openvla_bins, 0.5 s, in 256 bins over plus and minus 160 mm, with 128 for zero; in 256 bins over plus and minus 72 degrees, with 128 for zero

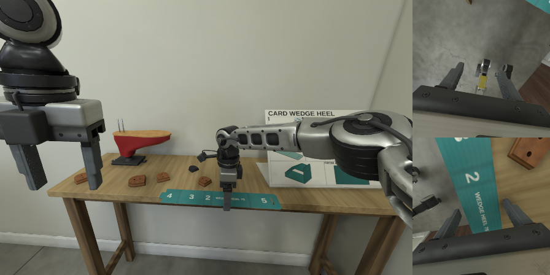R 66 196 541, 0 94 33, 8 -33 94, 88. L -212 65 246, -8 93 35, 99 4 12, 70. Base. Camera 373, 0 -95 -33

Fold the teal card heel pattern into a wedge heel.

133 110 112 128 128 128 204 128 169 157 136 124 159 58 128 128 128
